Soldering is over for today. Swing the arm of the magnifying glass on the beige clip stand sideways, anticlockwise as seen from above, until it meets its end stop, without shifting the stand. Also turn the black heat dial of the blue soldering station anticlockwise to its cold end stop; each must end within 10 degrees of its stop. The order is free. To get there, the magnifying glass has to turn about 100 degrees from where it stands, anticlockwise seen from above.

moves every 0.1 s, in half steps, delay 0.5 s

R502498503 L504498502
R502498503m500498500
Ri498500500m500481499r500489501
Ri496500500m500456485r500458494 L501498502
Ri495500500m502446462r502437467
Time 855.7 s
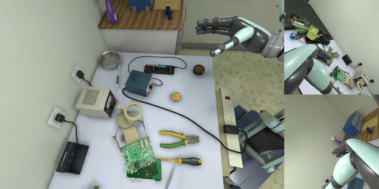C561 R540566327401513492492502600096t515488623i521606624m504606625r487607622e601520374 L585594205445529578573472562096t515512623i521394624m504394625r487393622e694625170

Rm502461457r503451448
Ri498500500m502484471r502480459
Rr501497481
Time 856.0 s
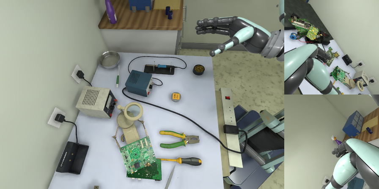C561 R539566327401513492492502600096t515488623i521606624m504604625r487606622e601520374 L585594205445529578573472562096t515512623i521394624m504394625r487393622e694625170

Rm500499494r500499493
Ri500499500m500500495r500500495
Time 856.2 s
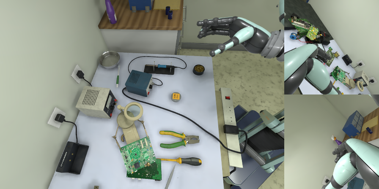C561 R539566327401513492492502600085t515488623i518605624m504570616r487575619e601520374 L585594205445529578573472562096t515512623i521394624m504394625r487393622e694625170

R498498511499502498500t500503501i500496501
R493498525496506498500t500507501i500494501
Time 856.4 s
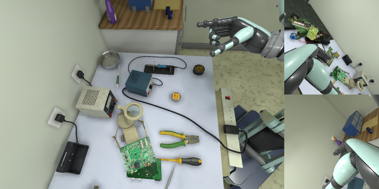C561 R539566327401513492492502600072t515488623i516604624m506545584r490540579e601520374 L585594205445529578573472562096t515512623i521394624m504394625r487393622e694625170

R493500527t500510501i500492501
Rt500511500i500490500
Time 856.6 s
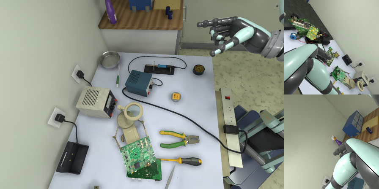C561 R540566327401513492492502600072t515488623i515605624m506544579r490539571e601520374 L585594205445529578573472562096t515512623i521394624m504394625r487393622e694625170

Rt500510500i500490500
Rt500510500i500490500
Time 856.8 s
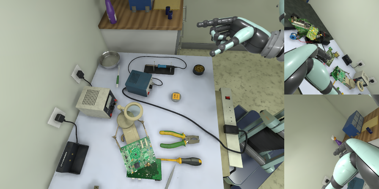C561 R539566327401513492492502600071t515488623i515604624m506544575r490539567e601520374 L585594205445529578573472562096t515512623i521394624m504394625r487393622e694625170

Rt500510500i500490500
Rt500511500i500489500
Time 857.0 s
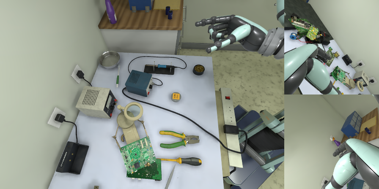C561 R538566331401514494495504600061t515495624i515598625m506544574r490540566e602521377 L585594205445529578573472562096t515512623i521394624m504394625r487393622e694625170

R503498505t500511500i500489500
R505496507t500510500i500490500
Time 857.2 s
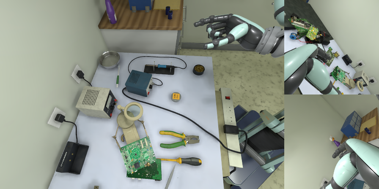C561 R538566331401514494495504600053t515500624i515592625m506544574r490540566e602521377 L585594205445529578573472562096t515512623i521394624m504394625r487393622e694625170

R505496507t500509500i500490500
Rt500509500i500489500
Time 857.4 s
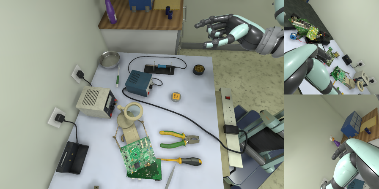C561 R538566331401514494495504600044t515506624i515586625m506544574r490540566e602521377 L585594205445529578573472562096t515512623i521394624m504394625r487393622e694625170

Rt500509500i500489500
R502498503500502500500t500510500i500496500
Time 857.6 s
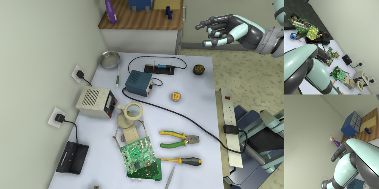C561 R538566331401514494495504600033t515513624i515579625m506544574r490540566e602521377 L585594205445529578573472562096t515512623i521394624m504394625r487393622e694625170

Rt500504500i500496500
Rt500504500i500498500
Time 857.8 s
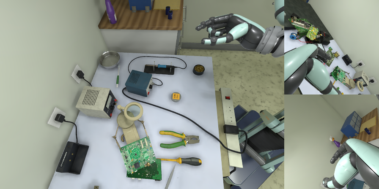C561 R538566331401514494495504600024t515519624i516573625m506544574r490540566e602521378 L585594205445529578573472562096t515512623i521394624m504394625r487393622e694625170

R500496507t500505498i501493498r500501499
R497498517499502498500t500501500i500499500
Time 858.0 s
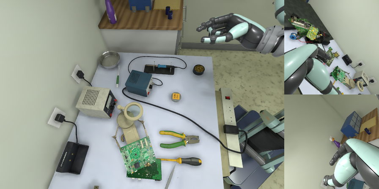C561 R538566331401514494495504600015t515525624i516566625m506544574r490540566e602521378 L585594205445529578573472562096t515512623i521394624m504394625r487393622e694625170

R493500527498506497500t500503499i500498499
R490500537497508495500t501509498i501492498m500500498r500500498
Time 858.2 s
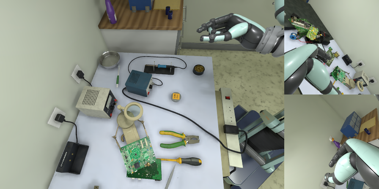C561 R538566331401514495496504600007t515531625i516562625m506544574r490540566e602521378 L585594205445529578573472562096t515512623i521394624m504394625r487393622e694625170

R486502546497508492500t500499501i500502501m500500501r500500501e490522517
R482508554496510491500m500500501e489530525
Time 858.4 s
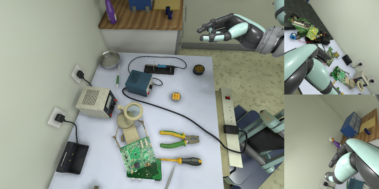C561 R538566331401514495496504600005t515532624i516560625m506544574r490540566e602521378 L585594205445529578573472562096t515512623i521394624m504394625r487393622e694625170

R480514561495512489500e490532527
R477520568494512487500i499502500e492538530
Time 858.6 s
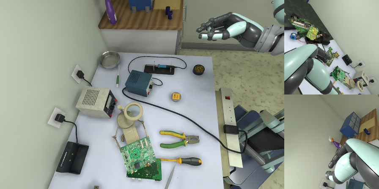C561 R537566333401515496497504600002t515534624i516558625m506544574r490541565e603522379 L585594205445529578573472562096t515512623i521394624m504394625r487393622e694625170

R477528571492510486500e490544534
R477536571492510481500e486552532
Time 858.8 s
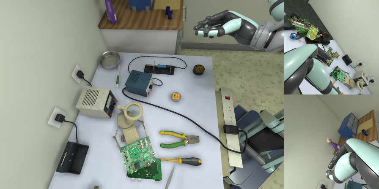C561 R536566338401517499500506600000t516539623i517554624m506544573r490541565e604523382 L585594205445529578573472562096t515512623i521394624m504394625r487393622e694625170

R476548566492508479500e482558530
R476560559491504477500e478568528
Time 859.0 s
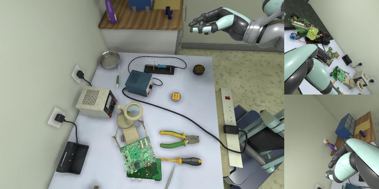C561 R533568344402521503504507600002t515534625i516559626m506544575r490541566e605527387 L585594205445529578573472562096t515512623i521394624m504394625r487393622e694625170

R473568549491500477500e471578525
R471578535491496474500e463590521
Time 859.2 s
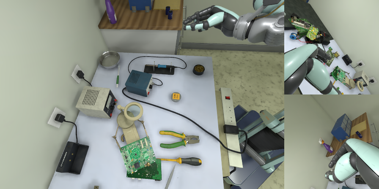C561 R530571351404526506509510599004t515533625i516560625m506544575r490541566e606531392 L585594205445529578573472562096t515512623i521394624m504394625r487393622e694625170

R471588521493490473500e456602514
R470590502493486473500e450608506
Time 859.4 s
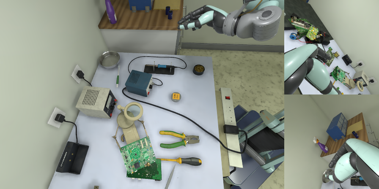C561 R527576358406534508513512598004t515533625i516560625m506544575r490541566e607537398 L585594205445529578573472562096t515512623i521394624m504394625r487393622e694625170

R467592482494482475500e442614495
R467592464497478475500e436616482
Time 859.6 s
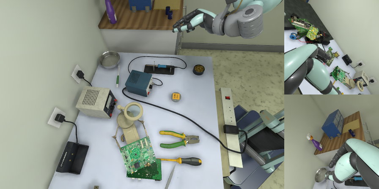C561 R524583364410542507515515598004t515533625i516560625m506544575r490541566e608544403 L585594205445529578573472562096t515512623i521394624m504394625r487393622e694625170

R467584447498474477500e433610472
R468578432499470478500
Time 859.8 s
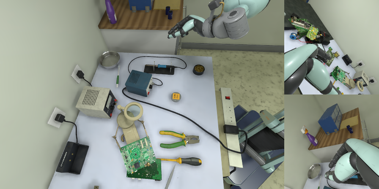C561 R521593367414552504515517598004t515533625i516560625m506544575r490541566e607552406 L585594205445529578573472562096t515512623i521394624m504394625r487393622e694625170

R471568422502468482500e435594450 Le491504504
R474558415506466484500e435580443
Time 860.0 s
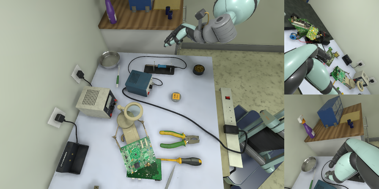C561 R517604367420560498511518598004t515533625i516560625m506544575r490541566e605560408 L585594205445529578573472562096t515512623i521394624m504394625r487393622e694625170

R473546404506462488500e435566433
R477538406509464491500e440550433
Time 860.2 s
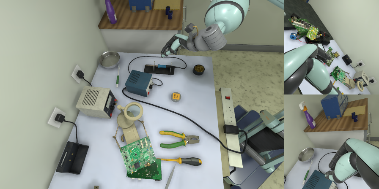C561 R513614362427568490504518598004t515533625i516560625m506544575r490541566e600569407 L585594205445529578573472562096t515512623i521394624m504394625r487393622e694625170

R482528412510466493500e445534433
R483516414512468496500e446530428
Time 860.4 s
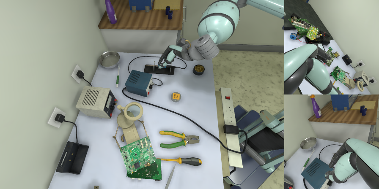C561 R510623353435574483494518598004t515533625i516560625m506544575r490541566e595578404 L585594205445529578573472562096t515512623i521394624m504394625r487393622e694625170

R486508422512472499500e454518435
R489506429512474499500e459510439
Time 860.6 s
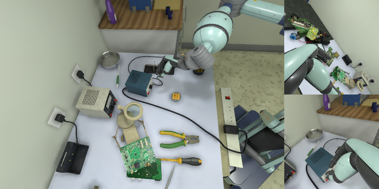C561 R506629343442578476482516597004t515533625i516560625m506544575r490541566e589585400 L585594205445529578573472562096t515512623i521394624m504394625r487393622e694625170

R491500440510476500500e465506444
R494496447510480500500e470506448
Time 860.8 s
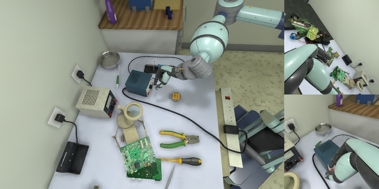C561 R504634332448581472469514594004t515533625i516560625m506544575r490541566e584589394 L585594205445529578573472562096t515512623i521394624m504394625r487393622e694625170

R495496459508484501500e474504453
R498496470506488501500
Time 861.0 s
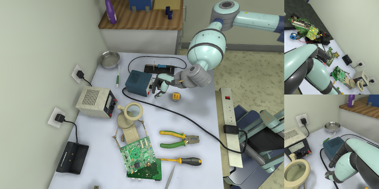C561 R502636323453583470459510591004t515533625i516560625m506544575r490541566e580591388 L585594205445529578573472562096t515512623i521394624m504394625r487393622e694625170

R499496481503492500500
R501496492501496502500
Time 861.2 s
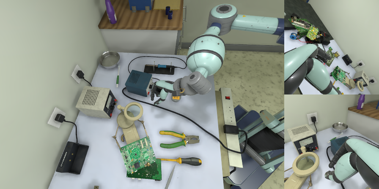C561 R501636315456584469450506586004t515533625i516560625m506544575r490541566e576592383 L585594205445529578573472562096t515512623i521394624m504394625r487393622e694625170

hold
R502500503500500500500
